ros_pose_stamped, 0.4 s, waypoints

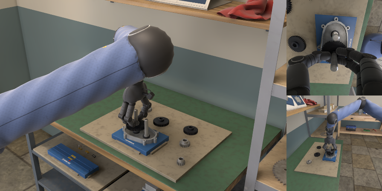R 755 -447 939, 0 0 -100, -95 30 0, 13, tips 0 -21 159, 15 14 160, -15 16 161. Base. Camera -302 -960 1659, 81 37 -45, 41 -91 -1
pose: {position: {x: 0.7550, y: -0.4472, z: 0.9395}, orientation: {x: -0.591, y: 0.806, z: 0.003, w: 0.000}}
gripper: {position: 0.0133}
thumb: {thumb_x: 0.0000, thumb_y: -0.0208, thumb_z: 0.1586}
index: {index_x: 0.0152, index_y: 0.0138, index_z: 0.1602}
middle: {middle_x: -0.0152, middle_y: 0.0162, middle_z: 0.1612}
base: {forward: 0.0000, left: 0.0000, turn_left: 0.000}

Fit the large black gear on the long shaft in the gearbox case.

pose: {position: {x: 0.7549, y: -0.4474, z: 0.9209}, orientation: {x: -0.591, y: 0.806, z: 0.003, w: 0.001}}
gripper: {position: 0.0000}
thumb: {thumb_x: 0.0000, thumb_y: -0.0078, thumb_z: 0.1506}
index: {index_x: 0.0152, index_y: 0.0039, index_z: 0.1535}
middle: {middle_x: -0.0152, middle_y: 0.0032, middle_z: 0.1534}
